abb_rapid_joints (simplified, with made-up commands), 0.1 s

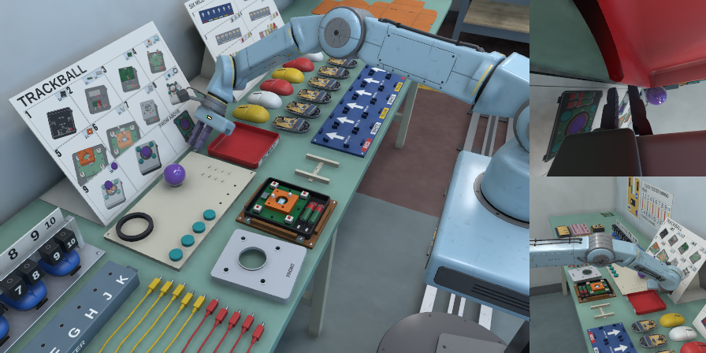R joints 16 81 20 47 15 64 55, 778 20 27, 20 69 -70, -96 27 0, 14. Torso joints 579. Camera 218 754 680, 34 -68 -65, -90 -44 0
MoveAbsJ [16.5,81.1,20.0,46.9,14.8,64.4,55.2], v10, fine, tool0;
g_MoveTo 13.8;
Set_torso [579.5];

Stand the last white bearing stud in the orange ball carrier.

MoveAbsJ [16.4,81.9,20.0,46.3,14.8,64.3,55.0], v40, fine, tool0;
